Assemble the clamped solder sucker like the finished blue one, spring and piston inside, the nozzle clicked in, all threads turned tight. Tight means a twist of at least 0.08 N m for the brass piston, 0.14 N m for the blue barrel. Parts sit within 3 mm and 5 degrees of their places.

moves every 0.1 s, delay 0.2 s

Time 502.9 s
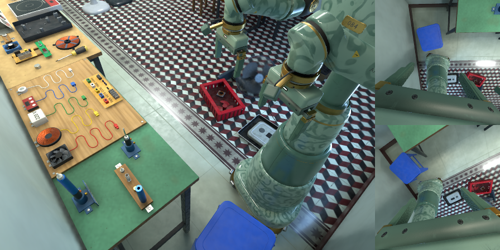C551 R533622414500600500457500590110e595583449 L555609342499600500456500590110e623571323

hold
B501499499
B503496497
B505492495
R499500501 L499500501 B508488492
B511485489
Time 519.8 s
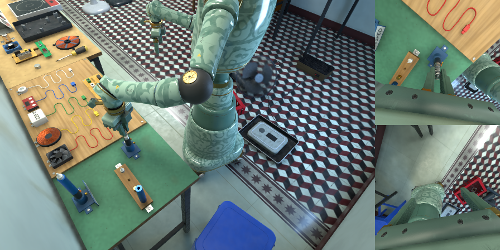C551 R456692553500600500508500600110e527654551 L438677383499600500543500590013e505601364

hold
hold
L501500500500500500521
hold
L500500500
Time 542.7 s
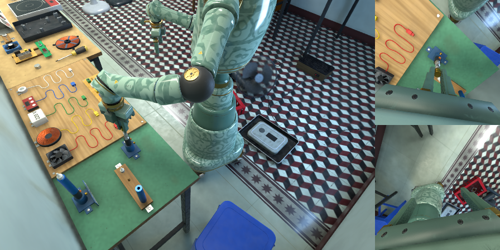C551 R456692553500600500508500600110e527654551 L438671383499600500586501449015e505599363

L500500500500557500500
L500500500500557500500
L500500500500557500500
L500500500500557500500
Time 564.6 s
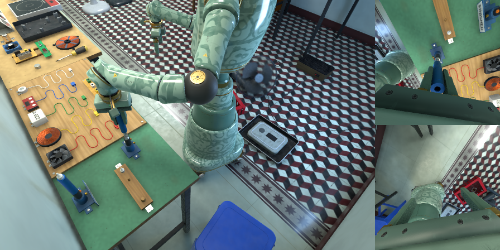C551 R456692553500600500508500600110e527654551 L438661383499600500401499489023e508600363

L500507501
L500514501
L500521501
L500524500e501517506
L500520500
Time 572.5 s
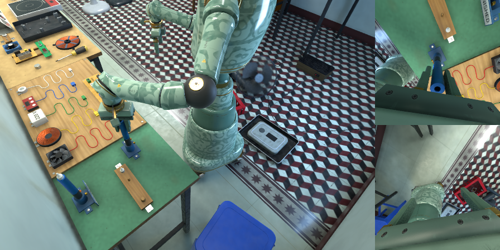C551 R456692553500600500508500600110e527654551 L438672383499600500400499501032e508607365

L500500500500555500500
L500500500500556500500
L500500500500556500500e501506502
L501500500500557500500
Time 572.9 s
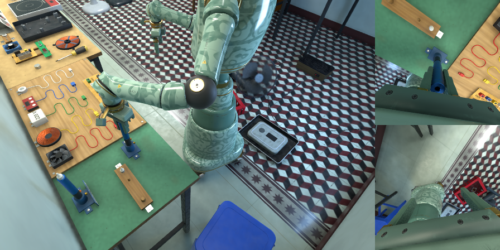C551 R456692553500600500508500600110e527654551 L438672383499600500421499561023e508608366

L501500500500557500500
L500500500500557500500
L500500500500558500500e500505503
L500500500500558500500
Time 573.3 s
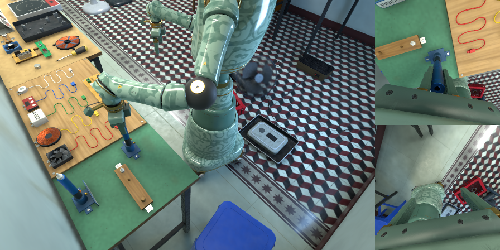C551 R456692553500600500508500600110e527655551 L438672383499600500491500600023e509610366

L500500500500557500500
L500500500500557500500e501504502
L500500500500557500500
L500500500500557500500
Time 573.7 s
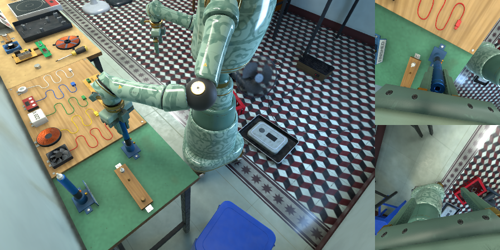C551 R456692553500600500508500600110e527654551 L438672383499600500569501573023e509611367

L500500500500558500500e501505502
L500500500500557500500
L500500500500557500500
L500500500500557500500e501504502
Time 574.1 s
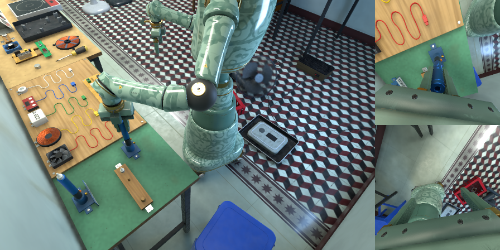C551 R456692553500600500508500600110e527654551 L438672383499600500600501498023e509613368

L500500500500557500500
L500500500500557500500
L500500500500558500500e501505503
L500500500500557500500
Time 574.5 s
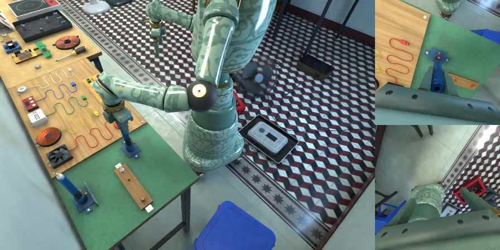C551 R456692553500600500508500600110e527654551 L438673383499600500566500425023e509614368

L500500500500557500500
L500500500500558500500e500505503
L500500500500554500500
L500500500500534500500
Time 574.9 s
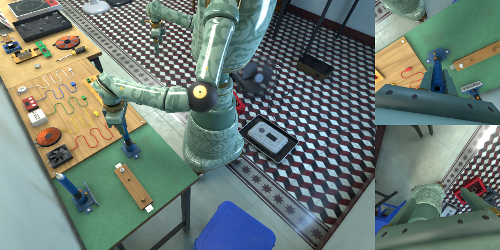C551 R456692553500600500508500600110e527654551 L438673383499600500488499401023e510616369

hold
L500500500500502500500
hold
hold
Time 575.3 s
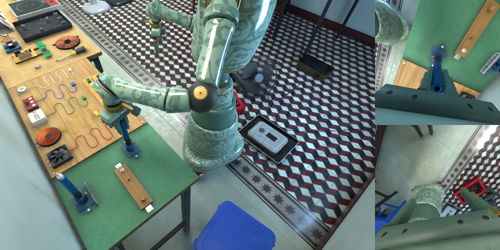C551 R456692553500600500508500600110e527654551 L438673383499600500441499420023e510617370

L500500500500481500510
L500500500500462500509
L500499500500450500500e499499499
L501499501500446500500
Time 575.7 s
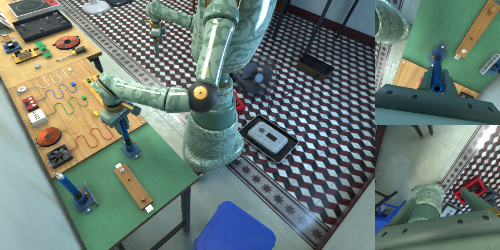C551 R456692553500600500508500600110e527654551 L438673383499600500448499414033e510616370

L501500501500444500500
L500500500500443500500
L500499500500442500500e499498499
L500499500500443500500
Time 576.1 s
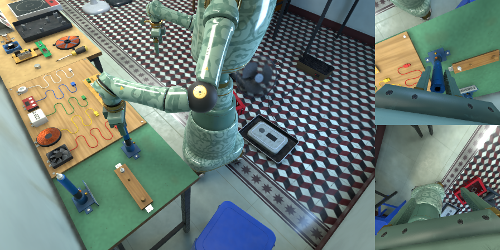C551 R456692553500600500508500600110e527655551 L438673383499600500522500403032e510615369

L500500500500443500500
L500500500500443500500
L501499500500444500500e500498499
L501499500500443500500
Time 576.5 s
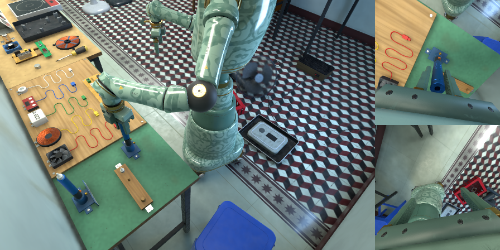C551 R456692553500600500508500600110e527655551 L438673383499600500588501452032e509614368

L500500500500442500500
L500500500500443500500
L500499500500443500500e499497499
L500499500500443500500
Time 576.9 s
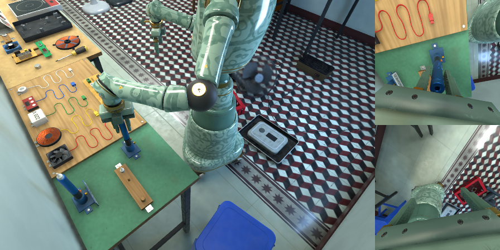C551 R456692553500600500508500600110e527655551 L438673383499600500594501533032e509612367

L500499500500444500500
L501500500500443500500e499498499
L501500500500442500500
L500500501500443500500
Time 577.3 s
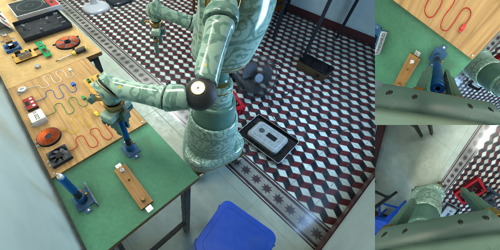C551 R456692553500600500508500600110e527654551 L438673383499600500539501592032e509611367

L500499500500444500500
L501499500500444500500e500498499
L500499500500443500500
L500500501500443500500
